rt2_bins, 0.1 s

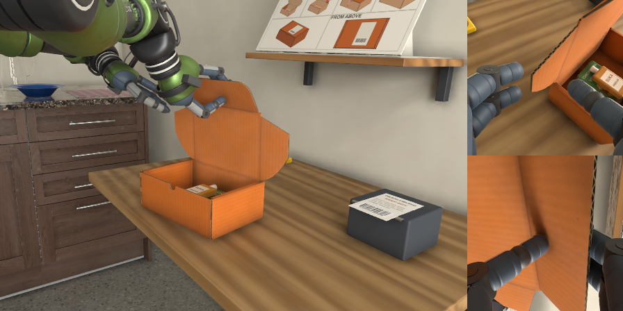R 510 -13 1041, 94 -2 -34, 34 0 94, 0, tips 0 -5 141, 12 12 145, -12 12 145. L 508 177 1003, 53 -64 -56, -77 -64 0, 40, tips 0 29 145, 12 -28 147, -12 -28 146. Base. Camera -58 -572 1135, 71 65 -26, 68 -73 3

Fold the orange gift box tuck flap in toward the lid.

0 130 128 122 128 113 128 255 128 128 128 128 128 128 128 128 128 128 128 128 128 128 128 174 128 128 128 128 128 128 128 128 128 128 128 128
